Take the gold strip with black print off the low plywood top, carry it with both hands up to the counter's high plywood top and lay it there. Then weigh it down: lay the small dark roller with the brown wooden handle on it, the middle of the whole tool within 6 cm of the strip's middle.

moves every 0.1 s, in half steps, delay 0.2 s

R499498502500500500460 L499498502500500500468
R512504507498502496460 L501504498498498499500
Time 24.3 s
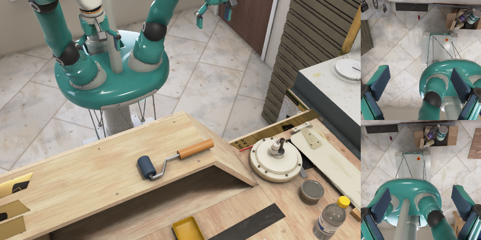C548 R438660464500600500410500456096e389635505 L527659507500600500410500457096e502636564

R534512515494504491460 L503512492494494498500
R556524525489506484500 L506524489488490496500
R575536531487508478460 L508534486485486494500
R584542535487508473460 L511540486484484495500
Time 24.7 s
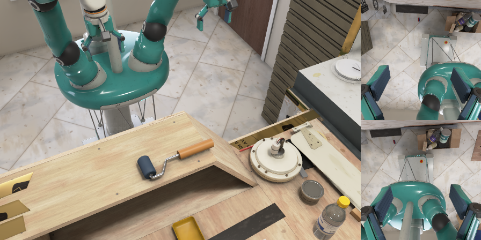C548 R443662466504600497409503458086e389634506 L528662505501600497411500454096e502636566

R585544533490508470460 L514544485484482495500
R585548530491508468500 L516550485482482494500
R584550528491508468500 L518552486483480492500
R584550525491508468500 L521554488483478492500
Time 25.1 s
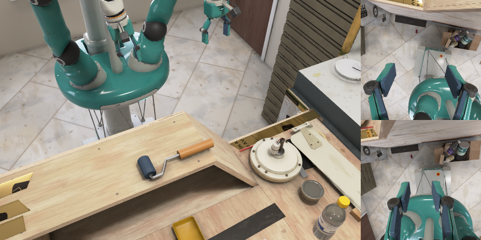C548 R464674474526596486409519464026e385632512 L531674501507598484419497442067e501634575

R584552520494506468500 L523556490482478494500
R587554517495504466500 L526558492484478495500
R588554513495502466500 L530560493484478495500
R586554509497500468500 L533562492482476494500
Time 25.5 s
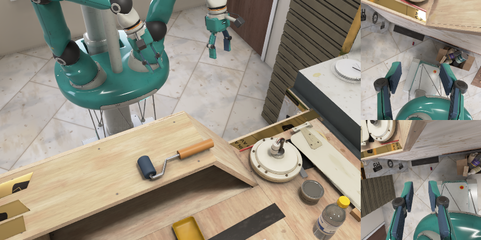C548 R483686478546586480414538467026e388632513 L536687499515595474430492429064e500634581

R585556506498498466500 L535562496480476493500
R583558502499494467500 L537562497481478496500
R582560501498492469500 L538562499480478497500
R580562497498490469500 L541562498480480497500
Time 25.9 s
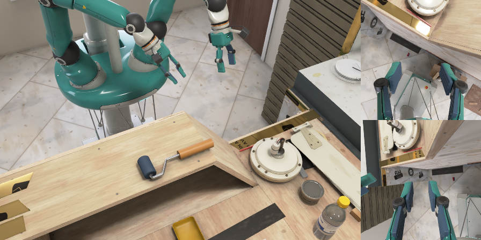C548 R499697480564574479424555465026e394633511 L543700498523591465441485421064e501634583

R577566497500486470500 L541560498480480497500
R570572497503486470500 L542558497478482499500
R564576495504484471500 L542556497477484500500
R558580496506484472500 L544556498476484502500
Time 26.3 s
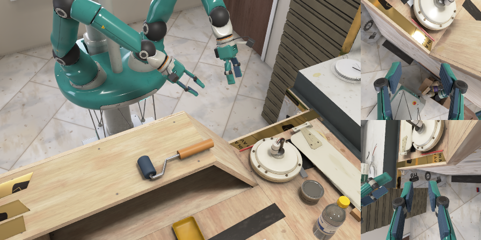C548 R517712479580558485441570460026e408640504 L552714497530585456454473416064e503635581

R550586497507484473500 L545554496474484505500
R541590495507484473500 L546554495472486507500
R532594497510484473500 L546552495471488509500
R522594497512486474500 L548550496469490512500
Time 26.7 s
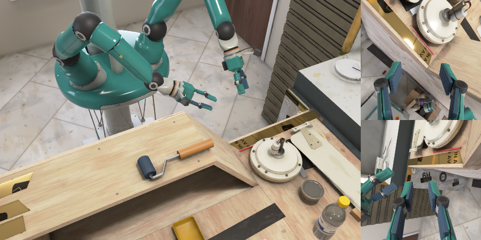C548 R529730479591541498462582458026e423654494 L562727496534576444466455418064e510638577

R512590497514490475500 L550548497468492516500
R506582499514492478500 L548546499470492517500
R500576500514494481500 L550544500470492517500
R497568500515496484500 L550544503470494517500
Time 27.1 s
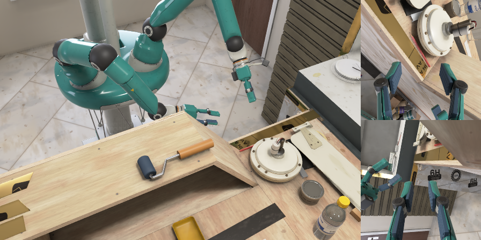C548 R533751478597523509482591464026e434677482 L572740495531565431478434428064e522646572

R497560500515498486500 L550544507470494517500
R498550499517500488500 L552544511470496517500
R500540497517502490500 L551544515470498517500
R505530496519504492500 L552546521470498520500
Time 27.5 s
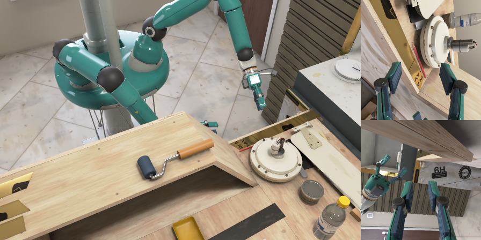C548 R533766478599509514494596474026e438697477 L584750495526552418491417445064e535660570

R509518494520506493500 L554548525470500520500
R513506492520506497500 L547544527474500518500
R516494492518506499500 L536536525479502514500
R513488492514506498500 L527526520484502508500
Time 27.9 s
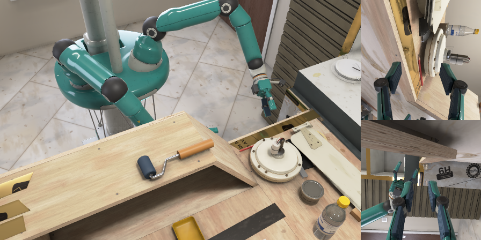C548 R535772476599501511500600491026e440710477 L597762500519534408507406467064e549683573

R512488494510506500500 L520520517488500506500
R508490496507504500500 L510510510494500505500
R503492500
hold
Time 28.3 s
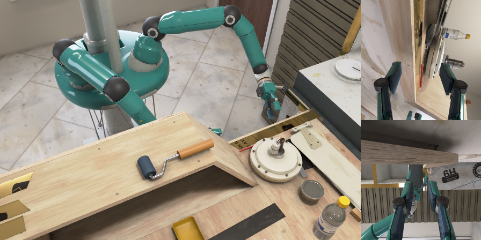C548 R538770475600500507500600500026e442710478 L601768504516526405512404475064e552694575

hold
hold
hold
hold
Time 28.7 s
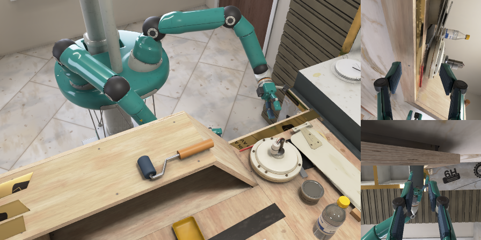C548 R538770475600500507500600500026e442709479 L601767504516527405512404475064e552694575

R499496502 L500494503
hold
L499496502
hold
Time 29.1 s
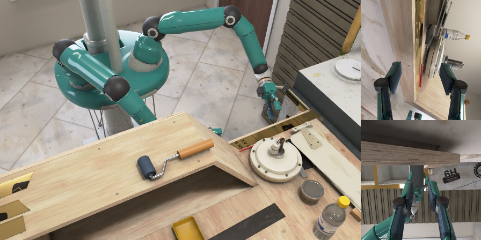C548 R538770475600500507500600500026e442709479 L601767504516527405512404475064e552694575

hold
R509500502 L502522494497500498500
R519504502 L506544485494500498500
R529510501 L511552476496500499500
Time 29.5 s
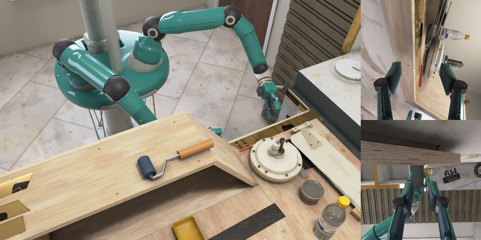C548 R538770475600500507500600500026e442710479 L601769503516526405511404476064e552696575

R530510500 L514542468
R524510501 L517526460
R517506500 L520512460
R509502502 L513506472
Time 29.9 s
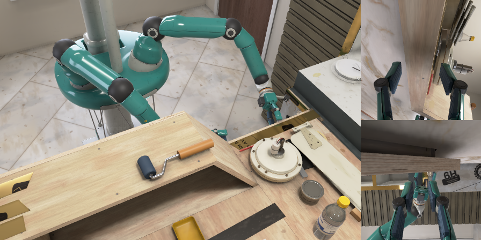C548 R544772475600500507500600500026e444714481 L604778497516524404511403478064e553706571

L507506488
L502506497
L499506502
L494504511
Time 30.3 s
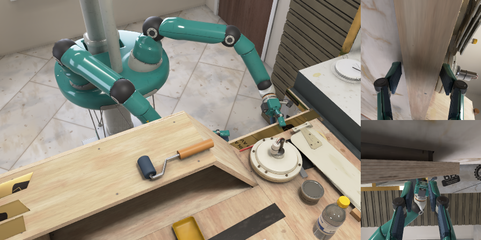C548 R546773475600500507500600500026e445716483 L607780492516524404511403478065e553713567

L489504522
L487504528
L487504528
L489504522
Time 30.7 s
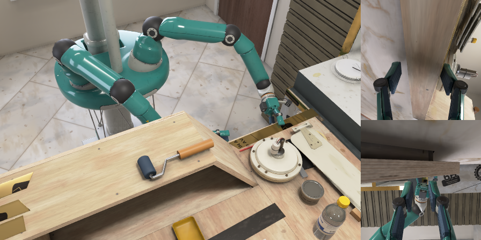C548 R546773475600500507500600500026e445716483 L605780495516523404510403479065e553711569

L492502514500500500500
L494494511491500496500
R500498500500500500474 L496482509480500490460
L496466512472500487460
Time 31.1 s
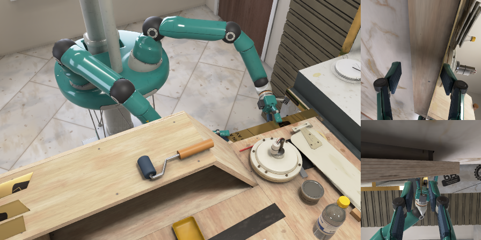C548 R546773475600500507500600500026e445716483 L604780498516522404510403480064e554710570

R499496502 L495456516471500486460
L496470512480500490460
L498488503492500497460
L501496498500500500460
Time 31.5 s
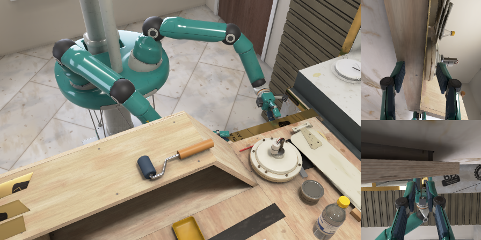C548 R546773475600500507500600500013e445716483 L603774501518501402501400499047e554714572

hold
hold
hold
hold
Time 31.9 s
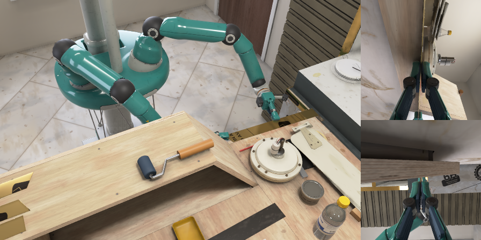C548 R546773475600500507500600500000e445716483 L603773500518500402500400500001e554714572

hold
hold
hold
L499500502
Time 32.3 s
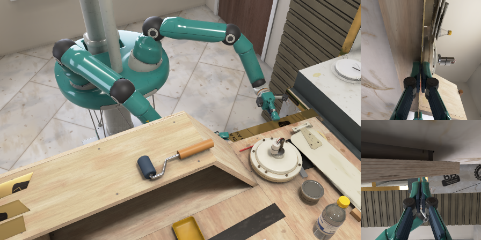C548 R546773475600500507500600500000e445716483 L603773500518500402500400500000e554714572

hold
hold
R499480502 L498482503500500500500
R497460500 L496462502
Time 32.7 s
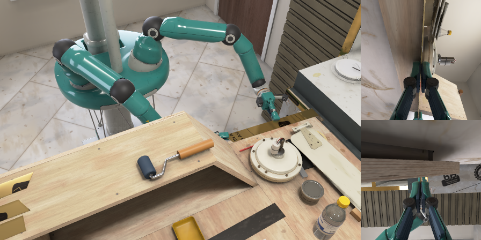C548 R546773475600500507500600500000e445716483 L603773500518500402500400500000e554714572

R493436500 L493438502
R490420500 L487420500
R484406498 L484406498
R478400496 L478400496
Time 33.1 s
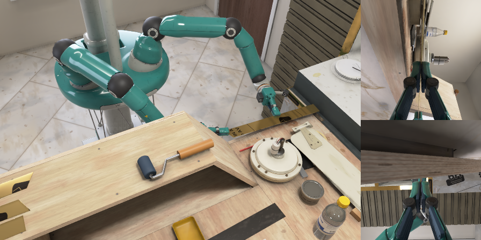C548 R545764475600500507500600500000e445708482 L602764501518500402501400500000e554707573

R473398493 L472398494
R467400491 L468400493
R462404487 L461402489
R455406484 L456406485
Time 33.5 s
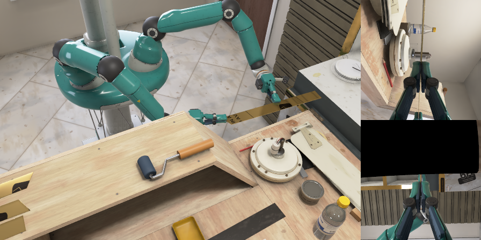C548 R539740473600500507500600500000e437683481 L596740499519500402501400500000e548681575

R447412478 L447412481
R442418474 L441418476
R433426470 L433424473
R428434466500500500500 L427432468
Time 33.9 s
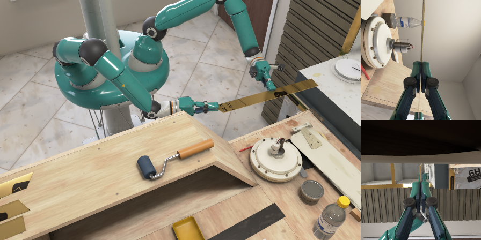C548 R527720469600500507500600500000e424667480 L584721495519500402501400500000e538663575

R423444463 L422442464498502499500
R418452459 L419450462
R417458458501500498500 L415458460
R413464456 L414464458
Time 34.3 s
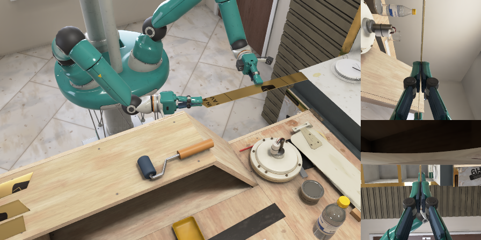C548 R510708461600500508500600500000e407657480 L567709487520500402500400500000e526650574

R411470456500500500500 L412470457
R412474454 L411474456
R410480453 L411478456
R410482453 L409482455500504500500
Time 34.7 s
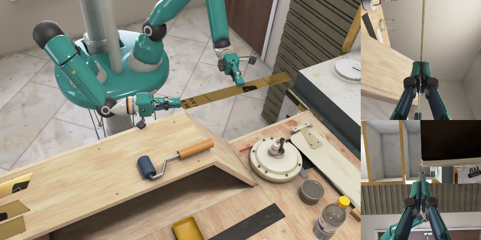C548 R493702452600500509500600500000e395653479 L550703479520500402501400500000e520645573

R411484452 L410484453
R410486450 L410486453
R410488450 L409488452498504499500
R410490450500502500500 L407490454
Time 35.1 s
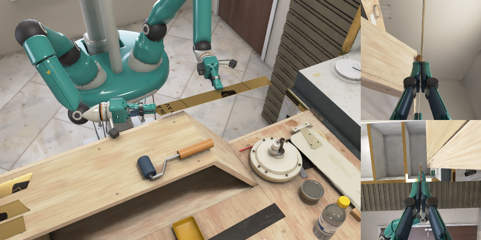C548 R471699441600500510500600500000e379652479 L527699467521500402500400500000e512640566

R410492450 L407492454
R410494450 L409494452500504500500
R410494450 L409494452
R410494450 L409494452
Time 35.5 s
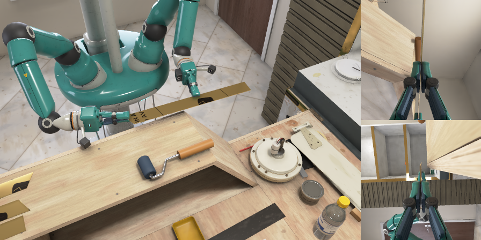C548 R450698430599501511499600500000e370654477 L507698457521500402500400500000e504640555

R411496449 L409496452
R411498449 L409498452
R411498449 L409498452
R411498449498502499500 L409498452500502500500
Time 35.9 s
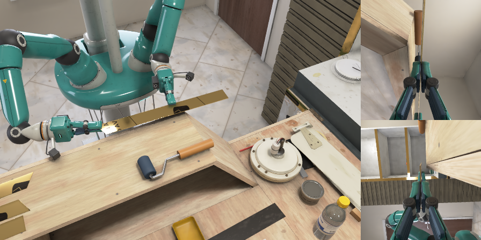C548 R433697421599501511499600500000e364658475 L489698448521500402500400500000e496640546

R411502449 L408502449
R413506450 L411506449
R425510457 L423510456
R440514463 L439514465
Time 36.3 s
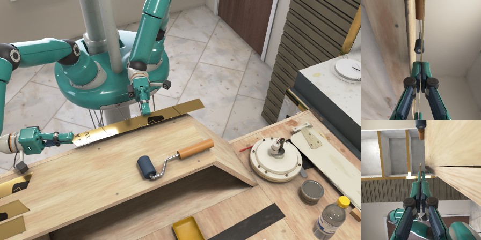C548 R410698408599500512500600500000e357671468 L467699435522500402500400500000e479644532

R462518474 L461518476
R479520484 L478520486
R493512492 L491514496
R500502497500504500510 L497504500498504499510
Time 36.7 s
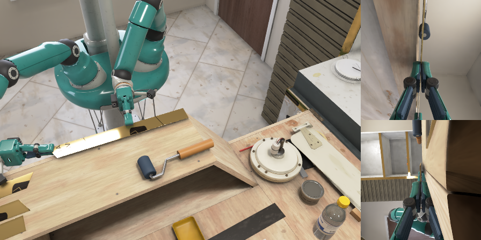C548 R401702402599500511500600500000e354680464 L458702430522500402500400500000e473647527

hold
L497500500500502500500
hold
hold
